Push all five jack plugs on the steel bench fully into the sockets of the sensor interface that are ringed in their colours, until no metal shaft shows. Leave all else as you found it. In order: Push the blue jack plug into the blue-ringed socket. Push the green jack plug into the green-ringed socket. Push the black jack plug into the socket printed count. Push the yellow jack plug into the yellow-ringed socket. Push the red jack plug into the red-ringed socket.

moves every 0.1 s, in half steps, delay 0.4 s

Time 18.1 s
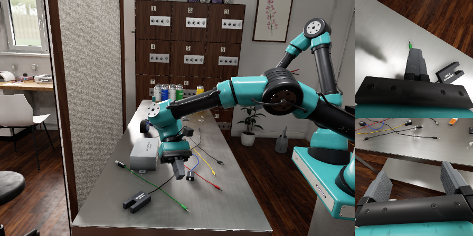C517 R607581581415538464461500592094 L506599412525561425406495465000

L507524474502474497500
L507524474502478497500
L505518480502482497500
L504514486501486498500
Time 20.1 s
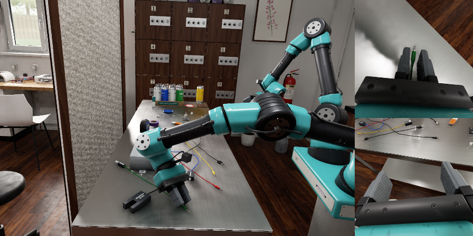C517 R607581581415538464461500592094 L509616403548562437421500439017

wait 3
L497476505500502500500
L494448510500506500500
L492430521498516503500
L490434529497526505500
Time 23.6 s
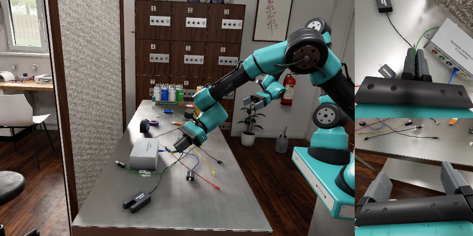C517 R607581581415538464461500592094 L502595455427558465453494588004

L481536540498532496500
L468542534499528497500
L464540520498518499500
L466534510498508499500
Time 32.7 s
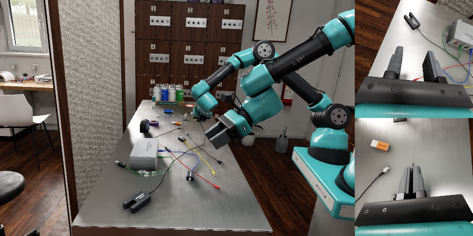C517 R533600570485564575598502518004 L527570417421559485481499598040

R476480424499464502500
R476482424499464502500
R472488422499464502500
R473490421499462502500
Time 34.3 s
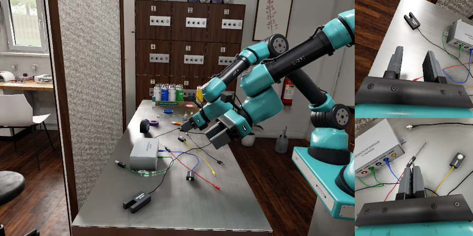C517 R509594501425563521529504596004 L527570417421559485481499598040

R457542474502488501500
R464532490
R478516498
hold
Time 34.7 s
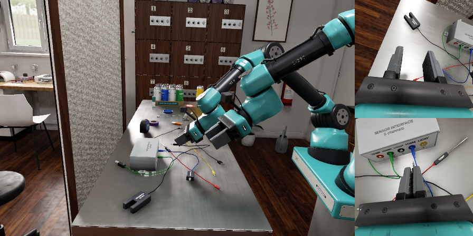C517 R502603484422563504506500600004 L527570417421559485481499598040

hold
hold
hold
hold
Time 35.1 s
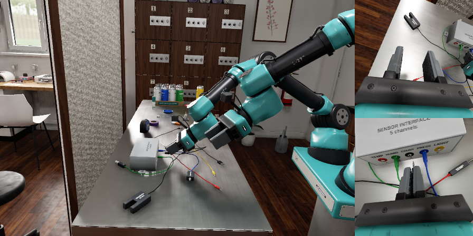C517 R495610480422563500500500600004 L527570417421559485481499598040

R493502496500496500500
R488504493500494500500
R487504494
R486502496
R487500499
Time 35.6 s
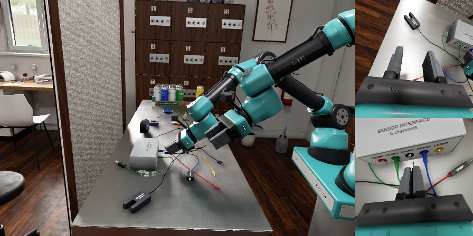C517 R494610480422563500500500600004 L527570417421559485481499598040

R487498499499498502500
R487498499
R486500501500500500500
R483500501
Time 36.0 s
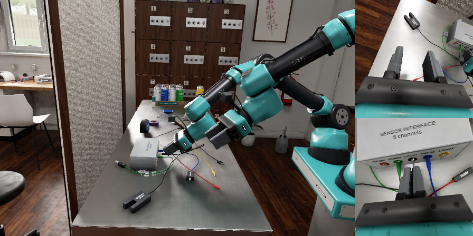C517 R491611479422563499498500600004 L527570417421559485481499598040

R483500501
R478500501 L500500500
R478500501
R493502500
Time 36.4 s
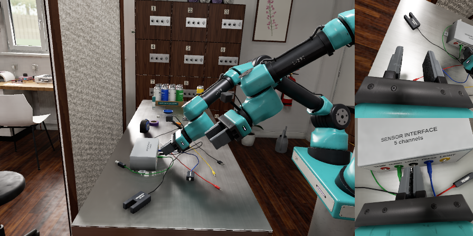C517 R489611479422563498497500600004 L527570417421559485481499598040

R499502502
R502502501
hold
hold
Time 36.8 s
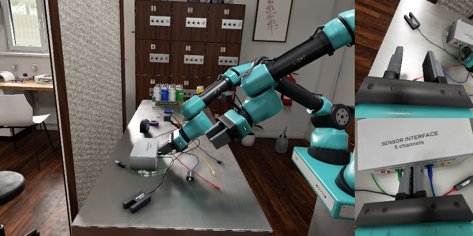C517 R487611479423563498497500600004 L527570417421559485481499598040

hold
R500500500500500500513
hold
hold
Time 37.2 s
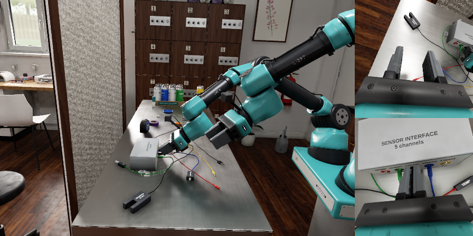C517 R488611479422562498497500600004 L527570417421559485481499598040

hold
R503498499
R518482501
R535462500500496500529
R548454494500484500500
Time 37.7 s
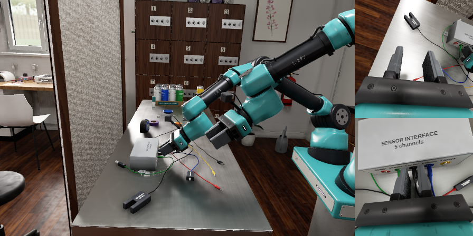C517 R488611479422562498497500600017 L527570417421559485481499598040

R553460486502474501500
R546476481502468501500
R537490481500464500500
R529498483499464502500
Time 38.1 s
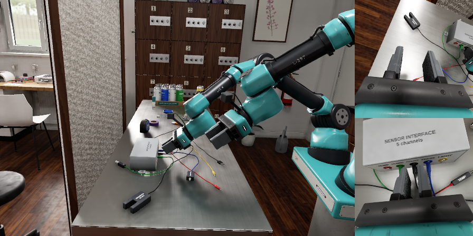C517 R491607479422562497496500600018 L527570417421559485481499598040

R530498481499464502500
R531500479499464502500
R532498482499464502500
R533498480499464502500
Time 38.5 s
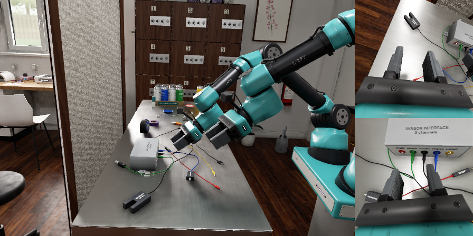C517 R501601475424562479473499596046 L527570417421559485481499598040

R532498482499464502500
R533500480500464500500
R535500481500464500500
R533498480500466500500
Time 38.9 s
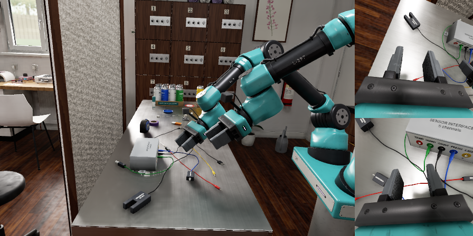C517 R508600471431560459448499586046 L527570417421559485481499598040

R531498484499466502500
R534498483499464502500
R533498485500464500500
R534498483501464498500
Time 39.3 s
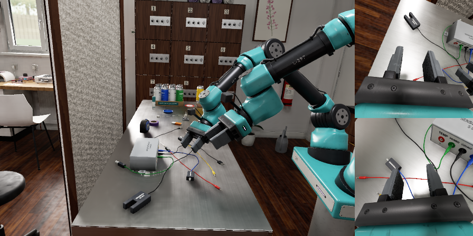C517 R516600466445560442427499568046 L527570417421559485481499598040

R534500483501464498500
R534500483500464500500
R534502483500466500500
R533504485503466499500
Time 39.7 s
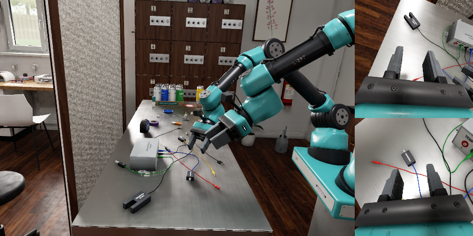C517 R523599463462559429412499547046 L527570417421559485481499598040

R533508485503464499500
R532512486503464499500
R531516488503468499500
R525524490503476499500
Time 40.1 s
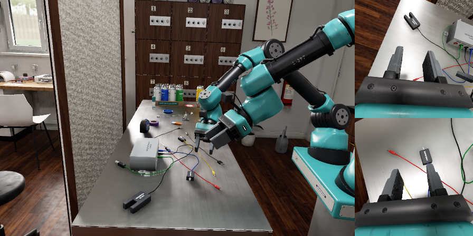C517 R530599459482560422402499522046 L527570417421559485481499598040

R516528493501484498500
R507518497501492498500
hold
hold
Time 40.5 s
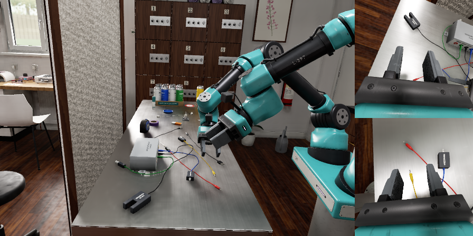C517 R537602456503561421400499496046 L527570417421559485481499598040

R504520500500500500471
R507540500500498500500
R504544500
R502534501
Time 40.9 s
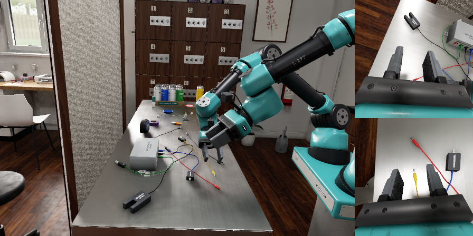C517 R539605455509562422401500488046 L527570417421559485481499598040

R502530501
R500526500
R500514500
R500506500
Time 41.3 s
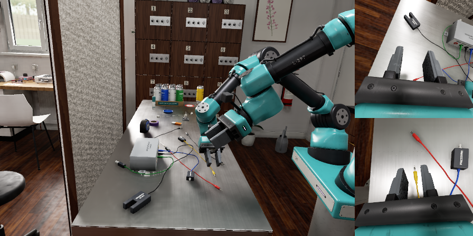C517 R540612455510562422401500487023 L527570417421559485481499598040

R500502500500500500483
hold
hold
hold
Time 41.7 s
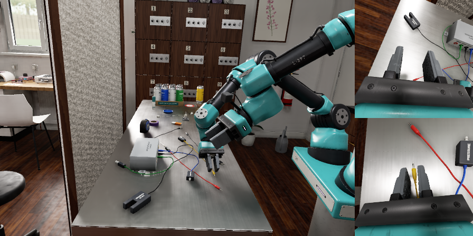C517 R540617455510562422401500487017 L527570417421559485481499598040

hold
hold
R499476506500502500500
R494450513500506500500
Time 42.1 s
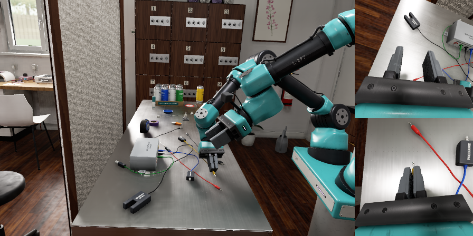C517 R540617455510562422401500487004 L527570417421559485481499598040

R485440521500518500500
R474450527501528498500
R469470528501534498500
R467488527503536499500
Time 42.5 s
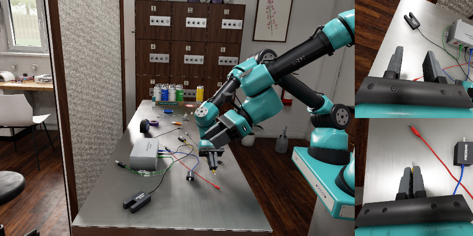C517 R540613456509562422401500489004 L527570417421559485481499598040

R470498526503536499500
R470498526500538500500
R468500525500538500500
R470500526501536498500
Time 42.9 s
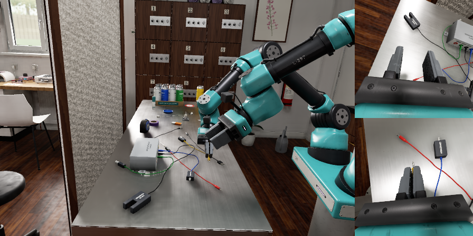C517 R535605462493563422401501510004 L527570417421559485481499598040

R469498528503536499500
R469498528502538501500
R470500526500538500500
R469500528501538498500
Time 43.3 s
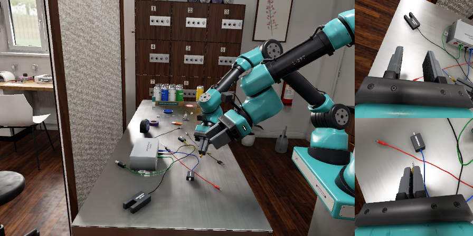C517 R528605467472563428407501538004 L527570417421559485481499598040

R468500530503536499500
R471498529502536501500
R471498529500538500500
R471498529500538500500
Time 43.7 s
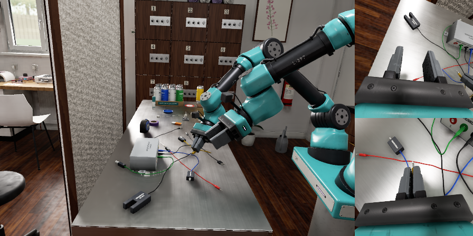C517 R521605474453564439422501562004 L527570417421559485481499598040

R471500529501538503500
R471500529501536503500
R471498529501536503500
R471498529501536503500
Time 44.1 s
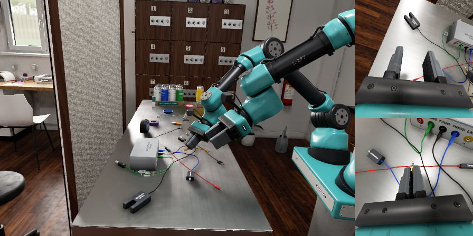C517 R515604480438565455442501581004 L527570417421559485481499598040

R468502530499538502500
R462508528499536502500
R457516525501532503500
R453522520501528503500
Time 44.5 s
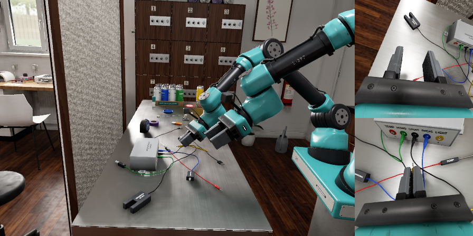C517 R508604487427564474467500594004 L527570417421559485481499598040

R454524514499518502500
R461526507499510502500
R477516503
hold
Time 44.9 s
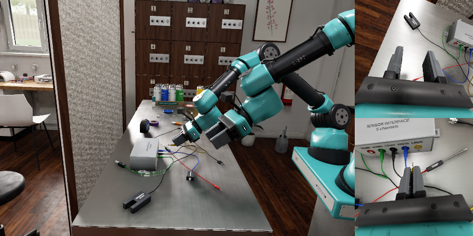C517 R499607493422562494492500600003 L527570417421559485481499598040

hold
hold
R498500499501500498500
R497500498500500496500
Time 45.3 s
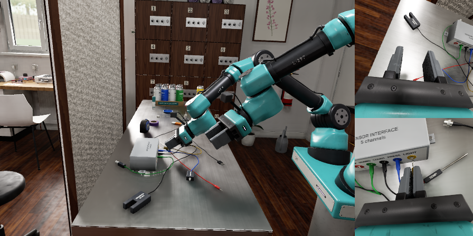C517 R493611494421562499499500600004 L527570417421559485481499598040

hold
R498500499499500497500
R497500498500500496500
R494500499
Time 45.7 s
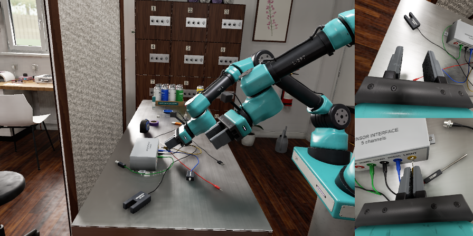C517 R493611494422562499499500600004 L527570417421559485481499598040

R491500499
R487502502
R486500501
R484500500
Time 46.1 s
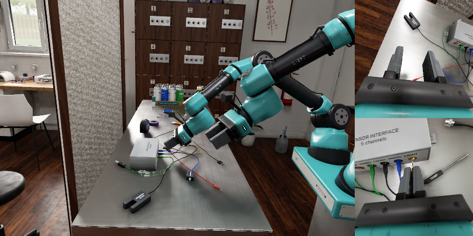C517 R492611494424565499499500600004 L527570417421559485481499598040

R482500499
R484500500
R479500499
R477500500
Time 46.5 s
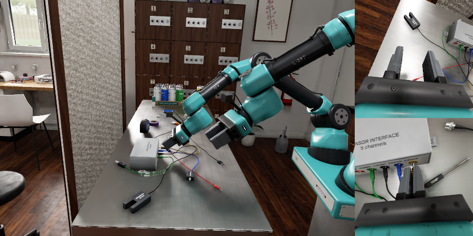C517 R490611494424565499499500600004 L527570417421559485481499598040

R491500499
R498500499
R500500500
hold
